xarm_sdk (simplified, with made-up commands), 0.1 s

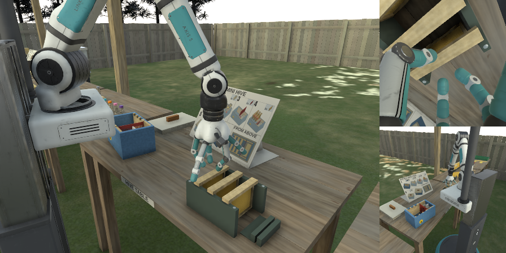R 423 -206 138, 0 0 -100, -27 96 0, 37, tips 0 -26 146, 112 -36 129, 16 21 147, -15 21 146, -112 -37 129. Base. Camera 57 -781 529, 42 83 -37, 89 -46 -1
arm.set_servo_cartesian([422.9, -205.7, 138.4, 179.8, 0.1, -164.4])
arm.set_gripper_position(197)
arm.move_thumb(0.0, -26.3, 146.5)
arm.move_index(112.4, -36.3, 128.9)
arm.move_middle(15.7, 21.3, 146.5)
arm.move_ring(-15.1, 21.4, 146.3)
arm.move_little(-112.5, -36.5, 129.4)
base.move(0.0, 0.0, 0.0)

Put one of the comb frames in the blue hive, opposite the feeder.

arm.set_servo_cartesian([423.2, -205.4, 117.6, 179.8, 0.1, -164.4])
arm.set_gripper_position(198)
arm.move_thumb(0.0, -26.4, 146.5)
arm.move_index(112.5, -36.3, 128.8)
arm.move_middle(15.9, 21.3, 146.5)
arm.move_ring(-15.1, 21.6, 146.3)
arm.move_little(-112.1, -36.7, 129.8)
